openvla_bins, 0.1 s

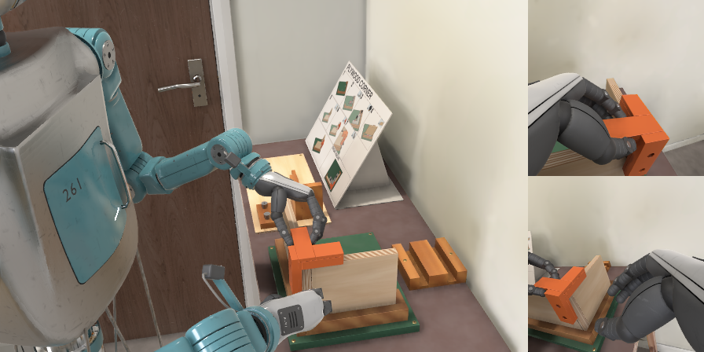R 40 191 886, -6 10 99, 99 -13 7, 34, tips 15 22 125, 21 71 125, 4 71 125. L 67 114 1056, 15 95 -28, -99 13 -8, 25, tips 16 -27 124, 22 -66 125, 4 -67 125. Base. Camera 816, -8 -86 -50

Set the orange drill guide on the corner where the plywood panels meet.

128 128 128 128 128 128 89 128 128 128 128 128 128 128 128 128 128 129 129 124 128 128 26 128 128 128 128 128 128 128 128 128 128 128 128
